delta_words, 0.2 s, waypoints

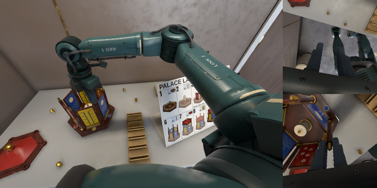R -204 326 321, -1 100 0, 86 1 -50, 13. L -308 91 107, -1 100 -1, 99 1 17, 28. Base. Head -28 43. Camera 527, 0 68 74, 100 0 0

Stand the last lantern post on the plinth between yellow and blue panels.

R down 2 tipnear 1 close 13 B500500500 E500500
